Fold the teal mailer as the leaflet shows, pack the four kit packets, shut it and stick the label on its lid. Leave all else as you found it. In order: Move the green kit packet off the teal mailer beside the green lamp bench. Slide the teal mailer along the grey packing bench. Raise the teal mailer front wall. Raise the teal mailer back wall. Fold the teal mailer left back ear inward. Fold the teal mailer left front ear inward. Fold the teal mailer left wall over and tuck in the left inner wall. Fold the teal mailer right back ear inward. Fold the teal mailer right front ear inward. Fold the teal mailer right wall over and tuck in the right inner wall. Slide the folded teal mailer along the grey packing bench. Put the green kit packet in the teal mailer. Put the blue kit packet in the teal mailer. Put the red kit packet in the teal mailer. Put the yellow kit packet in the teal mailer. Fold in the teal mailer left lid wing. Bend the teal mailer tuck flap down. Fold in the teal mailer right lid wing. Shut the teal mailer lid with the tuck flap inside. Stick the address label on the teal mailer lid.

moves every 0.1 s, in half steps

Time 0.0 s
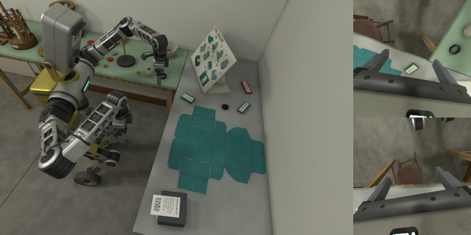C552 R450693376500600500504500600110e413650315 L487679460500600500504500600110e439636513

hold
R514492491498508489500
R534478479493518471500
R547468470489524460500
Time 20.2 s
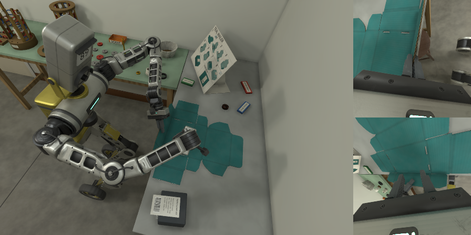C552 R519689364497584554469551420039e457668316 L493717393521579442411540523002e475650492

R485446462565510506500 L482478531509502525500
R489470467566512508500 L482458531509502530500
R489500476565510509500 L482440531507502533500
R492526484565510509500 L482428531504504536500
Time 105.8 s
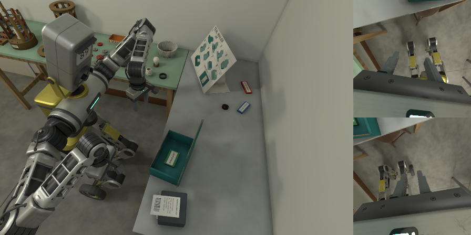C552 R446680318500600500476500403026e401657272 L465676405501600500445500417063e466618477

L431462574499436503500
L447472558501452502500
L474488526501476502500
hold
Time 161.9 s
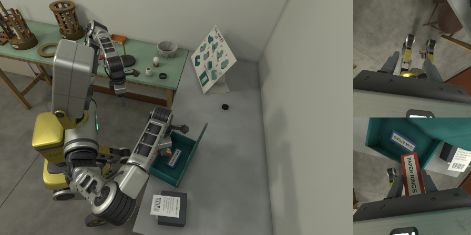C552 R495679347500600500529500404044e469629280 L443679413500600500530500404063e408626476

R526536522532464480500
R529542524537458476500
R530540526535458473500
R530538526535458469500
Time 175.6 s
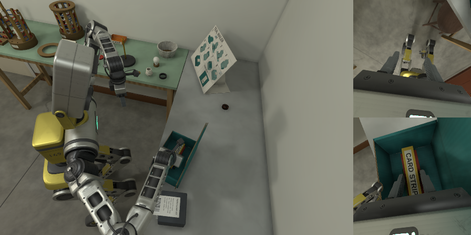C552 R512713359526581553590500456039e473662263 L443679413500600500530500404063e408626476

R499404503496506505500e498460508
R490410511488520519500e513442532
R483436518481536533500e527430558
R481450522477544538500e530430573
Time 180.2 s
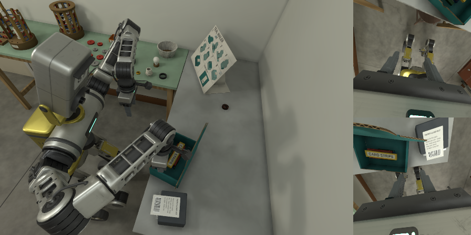C552 R495668321500600500485500401039e444618270 L459668388500600500486500401063e454614459

B501500423
R499500498 B501500421
B501500420
B501500419
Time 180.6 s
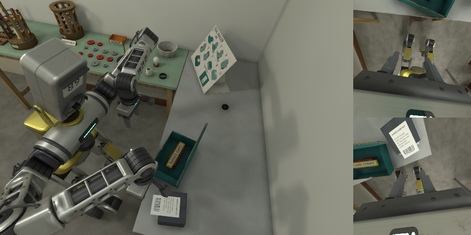C552 R481668298500600500462500408039e420618261 L463668371500600500463500407063e475614442

B501500417
B501500416
B501500417
B501500417
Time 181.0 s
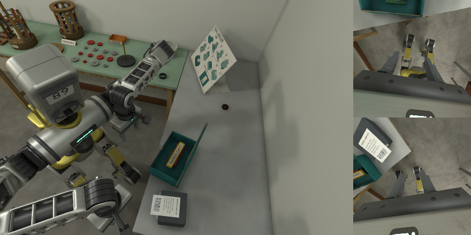C552 R462668279500600500440500420039e393618259 L462668354500600500440500420063e493614419

B500500418
B500500419
B501500421
B501500424
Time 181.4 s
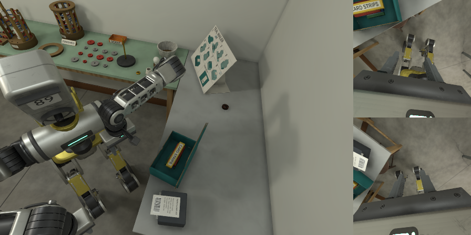C552 R438668265500600500422500438039e366618263 L457668338500600500422500437063e503614394

B501500427
B501500430
B501500433
B500499437
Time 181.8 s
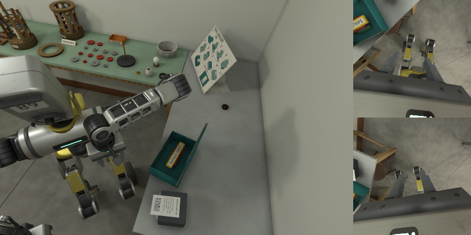C552 R415668258500600500410500456039e345618271 L450668325500600500410500456063e507614369

B500499442
R500500500 B501500447
B501501451
R503500501 B500500456
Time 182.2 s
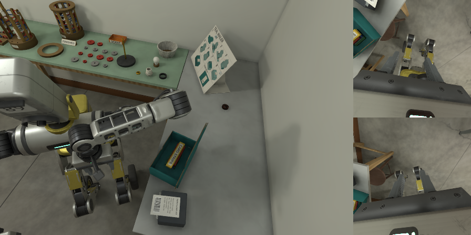C552 R397668256500600500404500472039e329618281 L442668316500600500404500471063e506614350

B500500462
B500500468
R502500499 B501500474
B501500480
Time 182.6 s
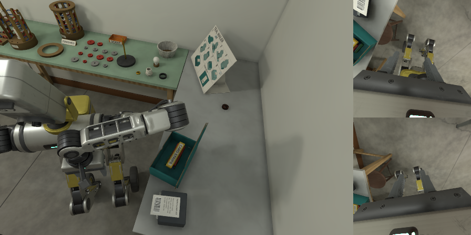C552 R386668257500600500402500482039e321618288 L437668312500600500402500481063e504614339

B500500487
R503500501500498500500 L501500502 B500500493
B497500498
B488500500
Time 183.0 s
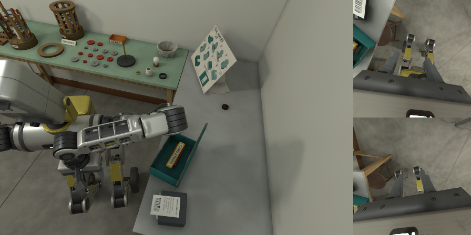C552 R383668257500600500401500484039e320618291 L436668311500600500401500484063e503614337

B475500501
B463500501
R499498503 B452500500
B444500500
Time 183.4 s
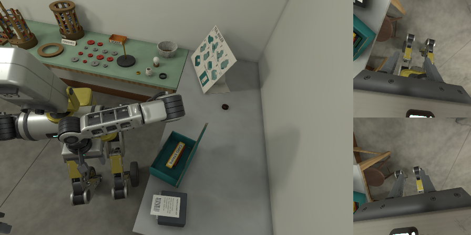C552 R381668272500600500401500484039e317618305 L434668326500600500401500484063e501614352

B440500501
B440500501
B442500501
B448500501
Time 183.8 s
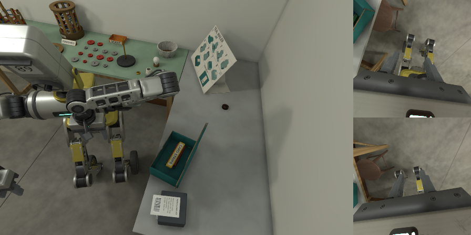C552 R377668298500600500401500484039e313618331 L429668352500600500401500484063e497614378

B456500501
B467500500
B480500500
B493500501
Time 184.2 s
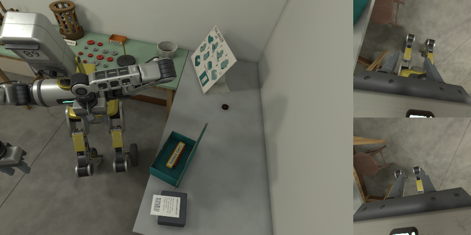C552 R375668314500600499401500483039e311618347 L427668368500600500401500483063e494614394

B501500506
B503500514
B503500524
L501500502 B503500534
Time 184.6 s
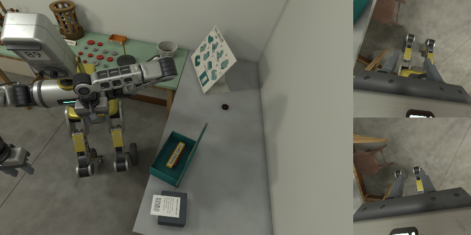C552 R379668312500600500402500479039e314618343 L429668369500600500402500479063e495614397

B503500543
R502500499 B503500551
R503500501 B504500558
B505500564
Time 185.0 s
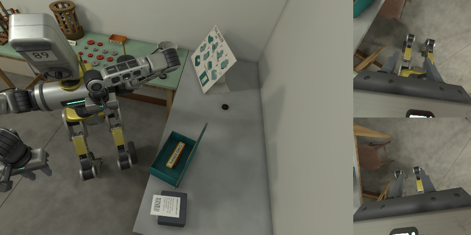C552 R397668311500600500406500465039e328618331 L437668374500600500406500465063e498614413

B506501569
L501500502 B506501573
B507500576
B507500579
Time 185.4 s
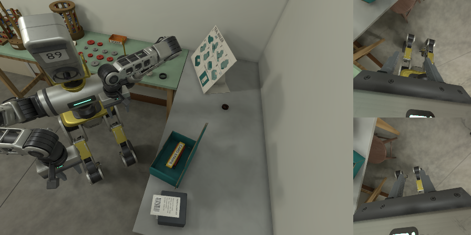C552 R422668313500600500417500445039e350618317 L448668384500600500417500445063e498614435

B507501580
B506501579
B506500577
B506500574
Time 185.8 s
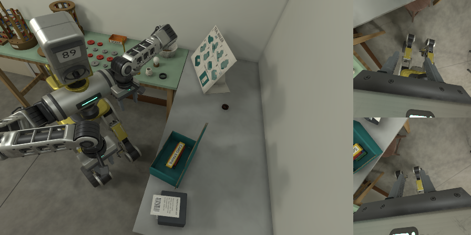C552 R448668322500600500433500426039e378618308 L456668397500600500433500426063e492614459

B506500569
B506501564
B505501559
B504500552
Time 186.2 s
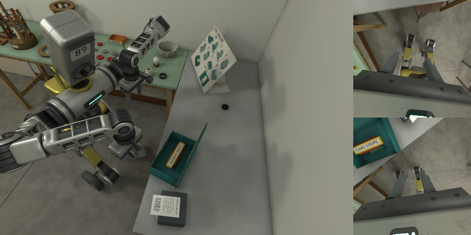C552 R468668334500600500449500414039e401618306 L460668409500600500449500414063e484614477

B504500543
L499500498 B503500535
R499500498 B502500526
B501500516
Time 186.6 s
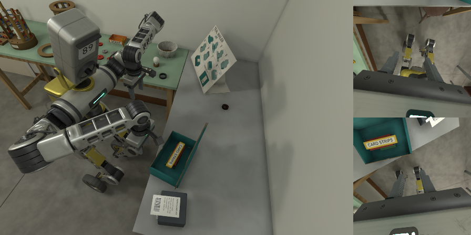C552 R478668342500600500459500409039e414618307 L461668415500600500459500409063e477614486

L501500497 B501500507
hold
L500500500
hold
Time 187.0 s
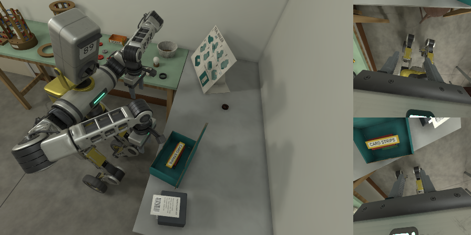C552 R479668343500600500460500408039e416618307 L462668416500600500460500408063e477614486

hold
hold
B501500497
B504500488
B506500480
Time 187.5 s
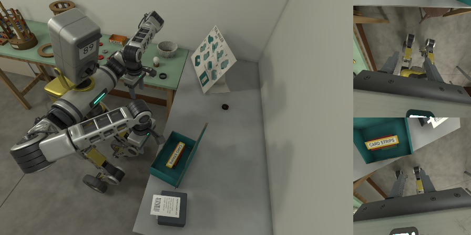C552 R478668341500600500459500409039e415618307 L462668415500600500459500409063e478614485

B505500482
hold
hold
hold
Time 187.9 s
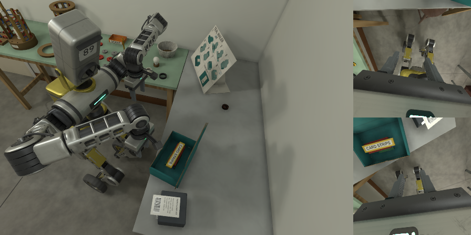C552 R477668338500600500456500410039e413618306 L463668412500600500456500410063e482614482

hold
hold
R516500492517520494495 L548498486492524503471
R534502486536540486500 L598496471485548507500
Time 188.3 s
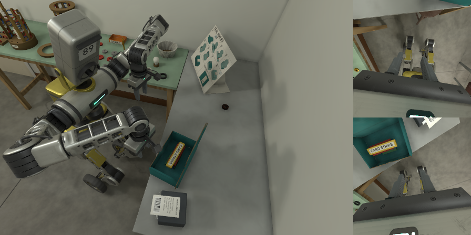C552 R479668337504600509447510416034e412619304 L470667410498600496445496417034e484617482

R542504480545546488500 L615498465483556506500
R540500482546544490500 L613498466482558502500e535544495
R539498483547544492500 L614496468481558500500e530538488
R539500480550542497500 L616498467480558498500e530536481
